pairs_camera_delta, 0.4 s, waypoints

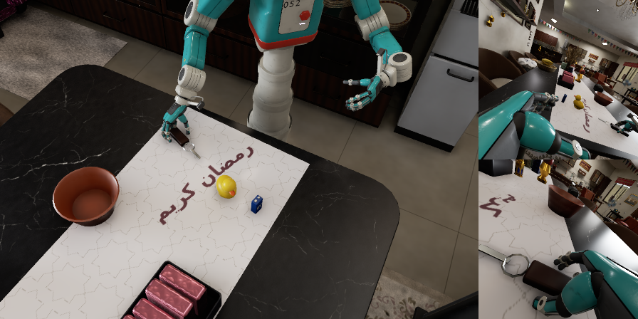R -170 -68 1254, 17 84 52, -88 36 -30, 45, tips 10 3 82, 15 58 83, 4 59 83, -6 26 44, -14 26 40. L 279 -173 1156, -97 10 20, 5 -78 62, 63, tips 10 8 81, 14 -69 82, 3 -70 83, -8 -70 80, -19 -69 68. Camera 1758, 2 -59 -81

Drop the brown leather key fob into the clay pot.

R: position x=+0 y=+0 z=+0 grip=-8 thumb thumb_x=+0 thumb_y=+4 thumb_z=+0 index index_x=+0 index_y=-3 index_z=+0 middle middle_x=+0 middle_y=-5 middle_z=+0 ring ring_x=+0 ring_y=+0 ring_z=+0 little little_x=+1 little_y=+0 little_z=-1 | L: position x=+0 y=+0 z=+0 rotation rx=+0.0 ry=+0.1 rz=+0.0
